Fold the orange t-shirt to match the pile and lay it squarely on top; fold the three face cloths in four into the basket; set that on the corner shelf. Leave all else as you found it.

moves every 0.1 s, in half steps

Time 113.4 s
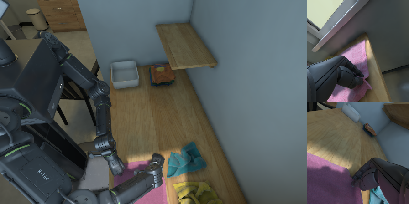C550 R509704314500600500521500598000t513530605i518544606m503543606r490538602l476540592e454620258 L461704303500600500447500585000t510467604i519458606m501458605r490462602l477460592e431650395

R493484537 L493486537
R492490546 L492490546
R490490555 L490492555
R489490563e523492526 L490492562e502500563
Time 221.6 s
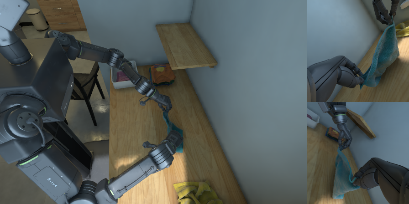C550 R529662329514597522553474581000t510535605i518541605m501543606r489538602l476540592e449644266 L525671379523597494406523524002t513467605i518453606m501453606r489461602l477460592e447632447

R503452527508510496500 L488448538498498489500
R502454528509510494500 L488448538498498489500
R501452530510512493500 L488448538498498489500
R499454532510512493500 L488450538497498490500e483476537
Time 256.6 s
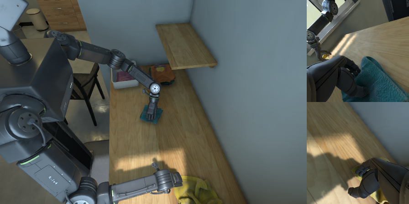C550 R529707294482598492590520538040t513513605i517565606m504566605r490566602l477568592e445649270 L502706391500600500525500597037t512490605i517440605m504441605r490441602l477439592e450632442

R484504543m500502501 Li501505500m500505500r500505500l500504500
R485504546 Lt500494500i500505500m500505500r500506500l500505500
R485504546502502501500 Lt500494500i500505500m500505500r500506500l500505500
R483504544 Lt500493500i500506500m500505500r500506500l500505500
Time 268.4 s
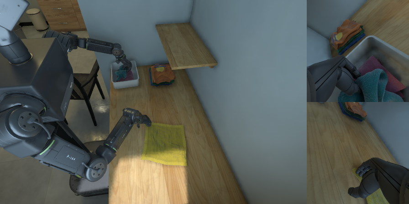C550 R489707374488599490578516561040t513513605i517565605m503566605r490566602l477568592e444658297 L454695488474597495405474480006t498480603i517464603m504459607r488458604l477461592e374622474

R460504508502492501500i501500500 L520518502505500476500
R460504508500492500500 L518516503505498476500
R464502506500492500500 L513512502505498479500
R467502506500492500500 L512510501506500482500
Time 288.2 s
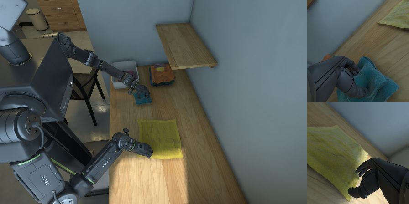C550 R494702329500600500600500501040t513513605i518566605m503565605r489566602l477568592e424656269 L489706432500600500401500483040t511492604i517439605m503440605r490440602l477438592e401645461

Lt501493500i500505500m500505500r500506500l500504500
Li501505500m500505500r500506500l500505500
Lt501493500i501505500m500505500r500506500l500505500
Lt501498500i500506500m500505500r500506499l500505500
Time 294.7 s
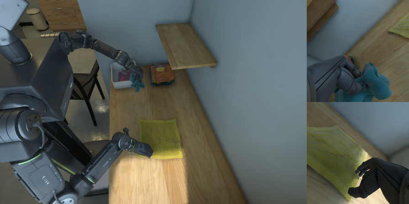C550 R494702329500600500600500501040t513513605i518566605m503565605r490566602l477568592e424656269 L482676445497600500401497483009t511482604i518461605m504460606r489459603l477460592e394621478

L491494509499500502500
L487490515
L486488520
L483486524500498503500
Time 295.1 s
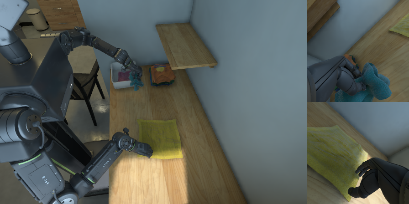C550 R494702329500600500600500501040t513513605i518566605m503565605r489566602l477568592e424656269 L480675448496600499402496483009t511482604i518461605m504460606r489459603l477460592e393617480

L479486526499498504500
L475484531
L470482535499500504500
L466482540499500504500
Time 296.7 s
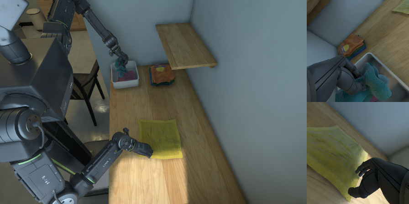C550 R494702329500600499600500501040t513513605i518566605m503565605r490566602l477568592e424656269 L450672479479598496404478480008t511482605i518461604m504460606r489460603l477460592e395562480

L453518521499500512500
L456534513496500512500
L459548510498500513500
L467560506496500512500
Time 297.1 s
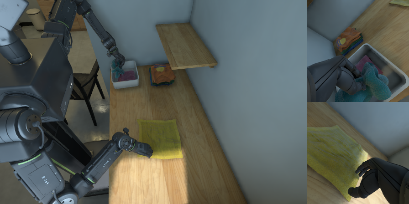C550 R494702329500600500600500501040t513513605i518566605m503565605r489566602l477568592e424656269 L442678482472596494406471481008t511482605i518461604m504461606r489460603l477460592e398563481

L478566504499500509500
L496566502
L515562503501498498500
L528554505503498492500
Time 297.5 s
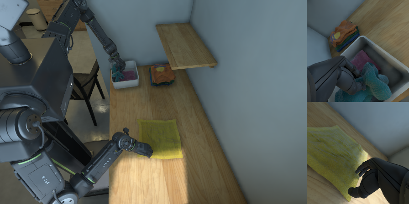C550 R494702329500600499600500501040t513513605i518566605m503565605r489566602l477568592e424656269 L442690483470595493407469481008t511482605i518461604m504461606r489460603l477460592e399574484

L535546506505500486500
L535538506507500480500
L535532506506500477500
L532528503505500476500
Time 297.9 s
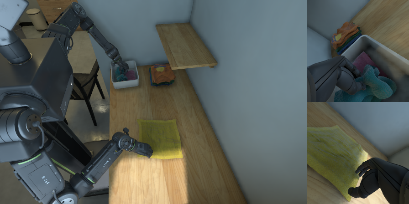C550 R494702329500600500600500501040t513513605i518566605m503565605r490566602l477568592e424656269 L449697484480598496404480480008t511481605i518461605m504460606r489460603l477460592e393587485

L528524503505500479500
L523518502504500481500
L519516501504500483500
L514514500503500485500
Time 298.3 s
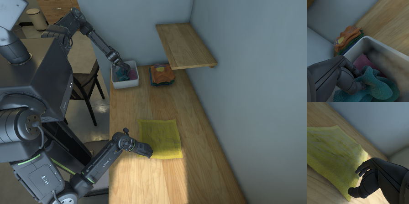C550 R494702329500600500600500501040t513513605i518566605m503565605r490566602l477568592e424656269 L453700485491600498403491480008t512481605i518460605m504459607r489459604l477460592e390594485

L512512501503500485500
L510512500
L509510501501500491500
L506510502m501513492
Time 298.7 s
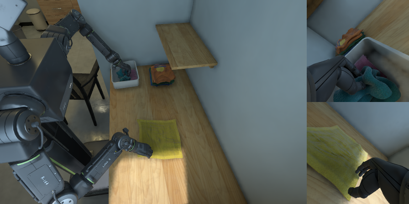C550 R494702329500600500600500501040t513513605i518566605m503565605r490566602l477568592e424656269 L455701485497600499402497480008t511480605i518460605m504459607r489459604l477460592e389596485

hold
hold
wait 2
L503506500
L504502501501500498500
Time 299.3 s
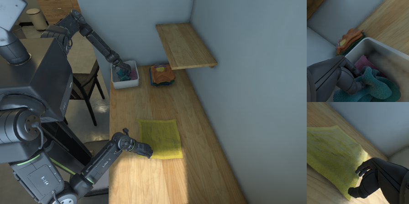C550 R494702329500600500600500501040t513513605i518566605m503565605r490566602l477568592e424656269 L455701485497600499402497480008t511480605i518460605m503459607r489459604l477460592e389597485

L504496501
L506490502
L506482502
L507476500
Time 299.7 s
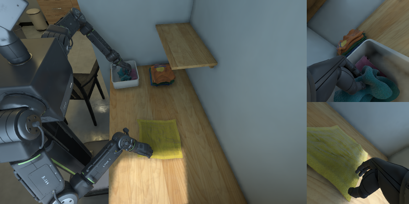C550 R494702329500600499600500501040t513513605i518566605m503565605r490566602l477568592e424656269 L456698485497600499402497480008t512480605i518460605m503459607r489459604l477460592e390594485

L507474500
L504478501
L500492497
L492508497
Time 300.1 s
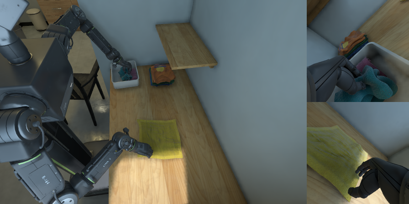C550 R494702329500600499600500501040t513513605i518566605m503565605r490566602l477568592e424656269 L457696485498600499402498480008t512480605i518460605m503460607r489459604l477460592e391591485

L486520495
L483524496
L483522496501500498500
L485520497
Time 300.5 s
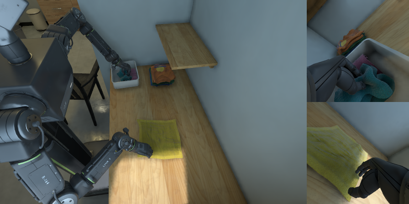C550 R494702329500600500600500501040t513513605i518566605m503565605r489566602l477568592e424656269 L454700485498600500402498480008t512480605i518460605m503460607r489459604l477460592e390594485

L490516497
L490512497
L492508497
hold
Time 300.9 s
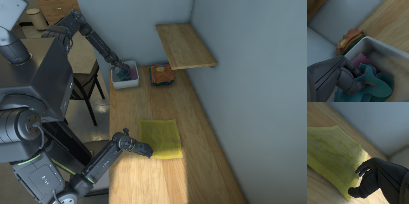C550 R494702329500600500600500501040t513513605i518566605m503565605r489566602l477568592e424656269 L453701485499600500402499480008t512480605i518460605m503459607r489459603l477460592e390595485

hold
L494504498t505462484i497519489m502512493r500502499
L492504497t504472491i498508496m501502497r499494500l497493502
L490504497t502495499i500485502m500482501r499479502l496479502
L490504497t501514500i500471501m500469500r500471500l500470500
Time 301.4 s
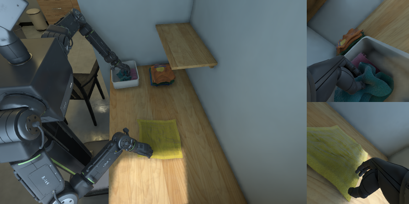C550 R494702329500600500600500501040t513513605i518566605m503565605r490566602l477568592e424656269 L453701485498600500402498480011t511479604i517455606m503454607r488452604l474451594e390595485

L491504499t501519500i501469500m501475499r500475499l502477499
L492504497t501518499i501475497m501482497r503484497l502487498
L492504497t500507499i501482496m501485496r503487496l502493498
L492502497t500501500i500487497m501488497r502490497
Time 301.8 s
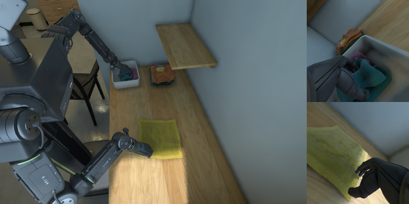C550 R494702329500600500600500501040t513513605i518566605m503565605r489566602l477568592e424656269 L451702484499600500402499480057t513497604i518426604m504427604r490426602l476427592e390595485

Lt500498500r501493498
L491500499m500496500
L491500499t500499500i500498500m500499501r499500500
L491500499i500501501m500501502r499502501
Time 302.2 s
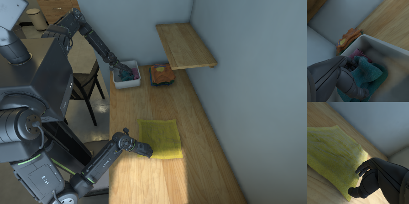C550 R494702329500600500600500501040t513513605i518566605m503565605r490566602l477568592e424656269 L451702484499600500402499480063t513495604i518418603m504419603r491419600l477424591e390594485

L491500499i500503501m499503502r499504501
L490502497i500504502m499505502r499505502
L490502497i500505501m500506501r499505502
L490502497i500505501m500506501r499505501
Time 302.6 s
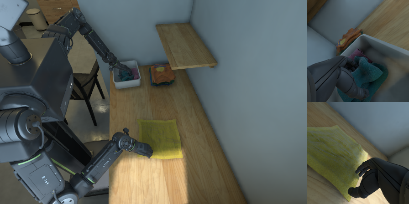C550 R494702329500600500600500501040t513513605i518566605m503565605r490566602l477568592e424656269 L450702484499600500402499480060t513495604i517422604m503422605r490423602l477424591e390594485

L490502497i500505501m500505501
L490500497i500505501m500505501r499503500
L490496497
L491488499498500503500i501503501m500503500
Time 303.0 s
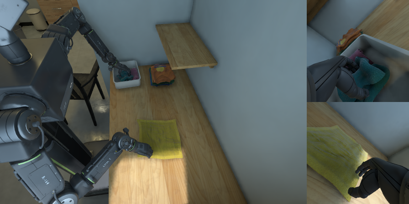C550 R494702329500600500600500501040t513513605i518566605m503565605r490566602l477568592e424656269 L449701484499600500402499480056t513495604i517426605m503427606r489426602l477424591e390593485

L494478498
L496468499498500506500
L497462498
L498458499499500504500r500499500
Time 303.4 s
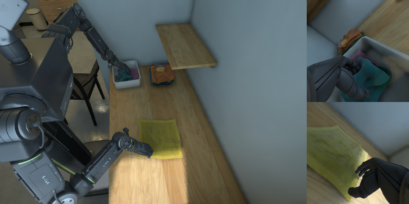C550 R494702329500600499600500501040t513513605i518566605m503565605r489566602l477568592e424656269 L448698484497600499402497480054t513495604i518428606m503428606r489427602l477424591e392587485

L498458499499500504500i500499499m500499499
L498460499499500504500r501499500
L500466497499500504500i499498499m500498500
L500474497
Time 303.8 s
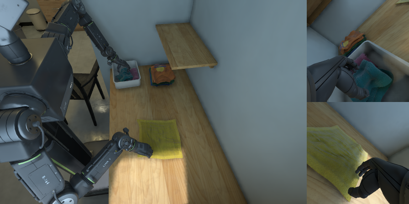C550 R494702329500600499600500501040t513513605i518566605m503565605r490566602l477568592e424656269 L448691484494600499402494480055t513495604i518427605m503427605r489426602l477424591e394579485

L500484497
hold
hold
hold
L498498499
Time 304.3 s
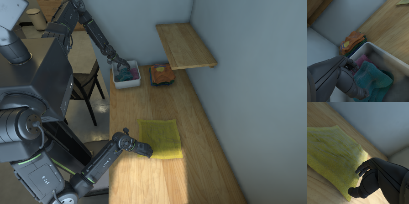C550 R494702329500600499600500501040t513513605i518566605m503565605r489566602l477568592e424656269 L448689484494600499402493480056t513495604i517426605m503426605r490426602l477424591e395577484

L504498498501500498500
L521498498503500495500
L544496497507502487500
L570492498511502481500e489544505
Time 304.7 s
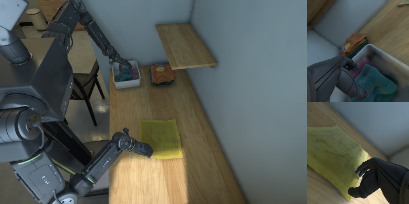C550 R494702329500600499600500501040t513513605i518566605m503565605r489566602l477568592e424656269 L453688484498600501402498480056t513495604i517426605m503426605r490426602l477424591e395578484

L590488501517500476500e484562506
L601482506522496476500e476578503
L600476515522490479500
L591472524522486484500
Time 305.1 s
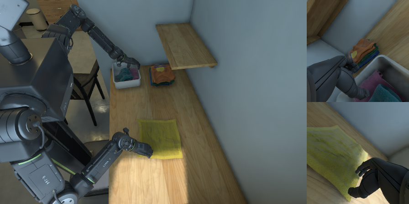C550 R494702329500600499600500501040t513513605i518566605m503565605r490566602l477568592e424656269 L471685486511599513403513478056t513495604i517426605m503426605r490426602l477424591e392590485

L575472529517484493500e472604487
L554474531513484502500e471610479
L531480529502486511500e468610472
L511486523494492515500e470606466
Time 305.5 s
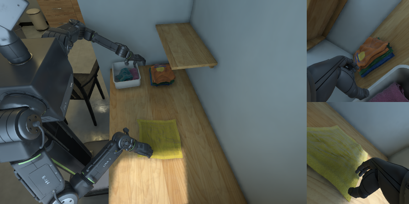C550 R494702329500600500600500501040t513513605i518566605m503565605r490566602l477568592e424656269 L480681492507598519406513470056t513495604i517426605m503426605r490426602l477424591e387608482

L495490514486500517500e474598461
L485494504481508513500e475588460
L480494498479514509500e479574460
L479496492479516505500e481562464
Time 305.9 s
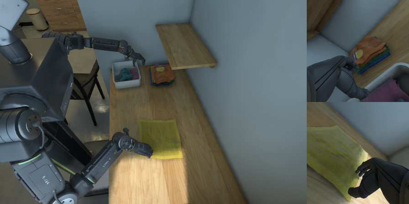C550 R494702329500600500600500501040t513513605i518566605m503565605r489566602l477568592e424656269 L478681493500600507404502473056t513495604i517426605m503426605r490426602l477424591e383624476

L481496492482516502500e487548471
L486496492488512499500e492534477
L491496496493508500500e497518488
hold
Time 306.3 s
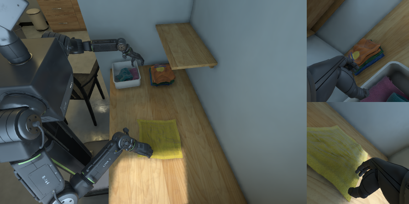C550 R494702329500600499600500501040t513513605i518566605m503565605r490566602l477568592e424656269 L476680491500600500402500479056t513495604i517426605m503426605r490426602l477424591e381630472

hold
L500498497
hold
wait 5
L500504497t500494500i500506500m500505500r500505500l500505500
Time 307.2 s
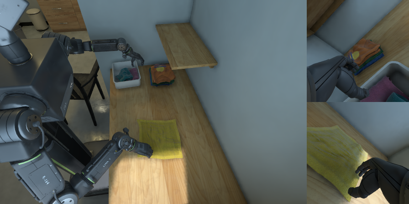C550 R494702329500600499600500501040t513513605i518566605m503565605r490566602l477568592e424656269 L476680491500600500402500480056t513495604i517426605m503426605r490426602l477424591e381630471

L501514498t500488500i500512500m500511500r500511500l500511500
L501526498t500487500i500513500m500512500r500512500l500511500
L503536500t500496500i500502500m500501500r500506500l500504500
L501542498t501486497i500507499m500503499r500504500l500504500
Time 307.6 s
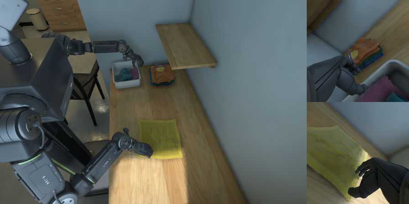C550 R494702329500600499600500501040t513513605i518566605m503565605r490566602l477568592e424656269 L477684491500600500402499480033t513483604i517438605m503437605r490438602l477436592e382632471

L500542500t500498500i500503500m500504500
L498544499t500495499i500504499m500504499
L498542499t501485496i500509498m500507499
L500536497t500499500i500500501m500501500
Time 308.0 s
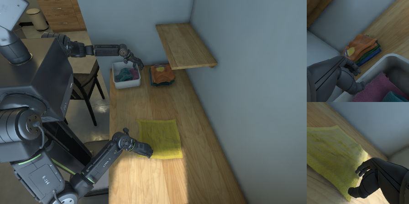C550 R494702329500600499600500501040t513513605i518566605m503565605r490566602l477568592e424656269 L477691492499600500402499480024t513477603i517442604m503440605r490440602l477438592e383635469

L500526497t499507502i500497502
L498516496
Li500498500
L498500499t500502500
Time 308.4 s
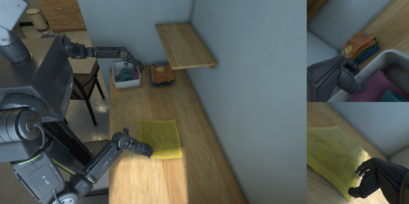C550 R494702329500600499600500501040t513513605i518566605m503565605r490566602l477568592e424656269 L477696491500600500402500480027t512480605i517441606m503441605r490440602l477438592e384637468

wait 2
Lt500497500i500503500m500502500r500503500l500502500
Lt500495500i500505500m500504500r500505500l500505500
Li500505500m500504500
Lt500496500i500505500m500504500r500505500l500505500
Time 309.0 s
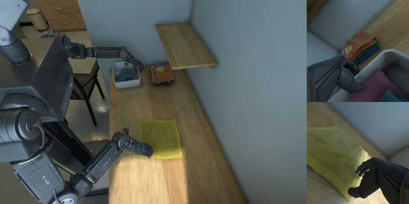C550 R494702329500600499600500501040t513513605i518566605m503565605r490566602l477568592e424656269 L477696492500600500402500480021t512478604i517444605m503443605r490443602l477442592e384637468

Lt500496500i500505500m500504500r500505500l500505500
Li500505500m500504500r500505500l500505500
Lt500496500i500505500m500505500r500505500l500505500
Lt500496500i500506500m500505500r500505500l500505500
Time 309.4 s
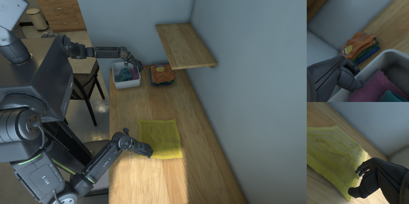C550 R494702329500600499600500501040t513513605i518566605m503565605r490566602l477568592e424656269 L477696492500600500402500480010t512473604i517451606m503449605r490450602l477448592e384637468

Lt500496500i500506500m500505500r500505500l500505500
Lt500496500i500506500m500505500r500505500l500505500
Lt500496500m500505500r500505500l500505500
Lt500499500i500502499m500503500
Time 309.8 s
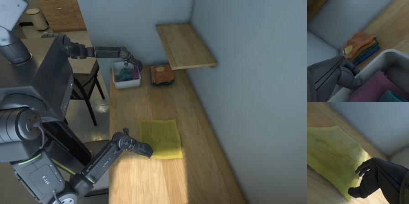C550 R494702329500600499600500501040t513513605i518566605m503565605r490566602l477568592e424656269 L477696492500600500402500480001t512469605i517456606m503455605r490456602l477455592e384637468

Lt501492497i500506498m500500499r500505500l500505500
Lt502484493i499509496m500502498r500502499
Lt503479491i499512495m500503498r500503498
Lr501504498
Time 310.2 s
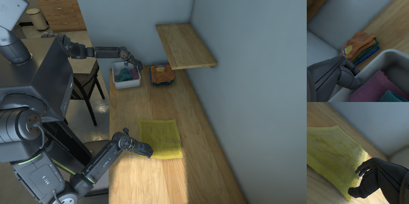C550 R494702329500600499600500501040t513513605i518566605m503565605r489566602l477568592e424656269 L477696492500600500402500480000t513468604i517457605m503456604r489457602l476458592e384637468

Lm500503498r501503498l501502499
Lt502480491
hold
Lm501502499r500502499
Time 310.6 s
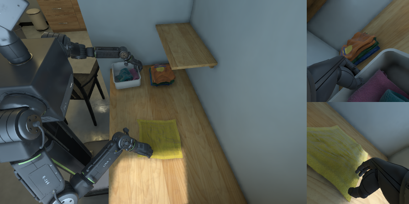C550 R494702329500600499600500501040t513513605i518566605m503565605r489566602l477568592e424656269 L477696492500600500402500480000t513468604i518457606m503457604r490458602l477459592e384637468

hold
hold
L500496493
L500496486
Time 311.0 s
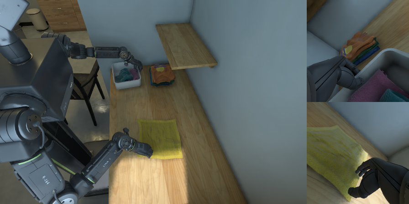C550 R494702329500600499600500501040t513513605i518566605m503565605r489566602l477568592e424656269 L477696491500600500402500480000t513468604i519457606m504457604r490458602l477459592e384637468

L504496478
L505496472
L508498464
L510498458
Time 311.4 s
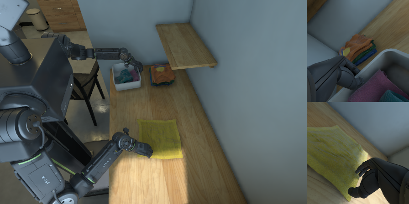C550 R494702329500600499600500501040t513513605i518566605m503565605r489566602l477568592e424656269 L478696486500600500402499480000t513468604i519457606m504457604r490458602l477459592e384638466

L512496452i498512495l502502499
L514496446
L516496443
L516498443
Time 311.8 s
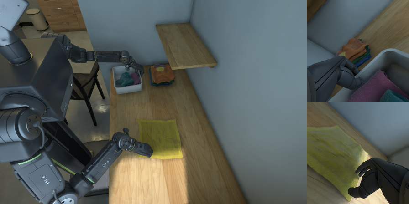C550 R494702329500600499600500501040t513513605i518566605m503565605r489566602l477568592e424656269 L481696479500600500402500480000t513468604i519457606m504457604r490458602l477459592e385641464

L519496442
L519496442
L519498442501502498500
L521498444
